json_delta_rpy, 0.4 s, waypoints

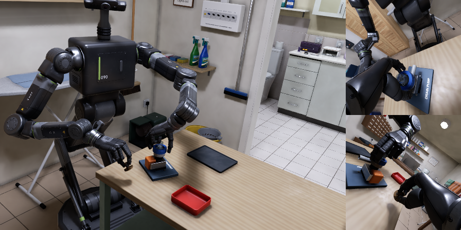R 459 -167 879, 46 27 -85, 74 42 53, 5, tips 15 36 124, 24 56 125, 6 56 125, -10 43 56, -22 42 51. L 471 -7 907, 0 1 -100, 88 47 0, 65, tips 14 -6 124, 24 -87 126, 6 -87 126, -10 -42 60, -22 -39 55. Base. Camera 1329 -767 1541, -67 63 -39, 66 75 9

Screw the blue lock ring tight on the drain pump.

{"right": {"position": {"x": -0.4, "y": 0.9, "z": 0.0}, "rotation": {"roll": -0.1, "pitch": 0.0, "yaw": 0.0}, "grip": 0.00, "thumb": {"thumb_x": 0.4, "thumb_y": 9.9, "thumb_z": -3.0}, "index": {"index_x": -0.6, "index_y": -4.5, "index_z": -1.6}, "middle": {"middle_x": -0.2, "middle_y": -2.5, "middle_z": -1.7}, "ring": {"ring_x": -0.4, "ring_y": -0.4, "ring_z": -0.2}, "little": {"little_x": 0.4, "little_y": 0.0, "little_z": 0.1}}, "left": {"position": {"x": 0.1, "y": 1.7, "z": 0.1}, "rotation": {"roll": -0.3, "pitch": -0.1, "yaw": 52.6}, "thumb": {"thumb_x": -0.2, "thumb_y": 0.5, "thumb_z": 0.0}, "index": {"index_x": 0.0, "index_y": 0.1, "index_z": 0.0}, "middle": {"middle_x": 1.0, "middle_y": -0.2, "middle_z": 0.0}, "ring": {"ring_x": 0.1, "ring_y": 1.4, "ring_z": 5.6}, "little": {"little_x": 0.4, "little_y": 0.0, "little_z": 2.9}}, "base": {"forward": -0.5, "left": 0.3, "turn_left": 0.0}}
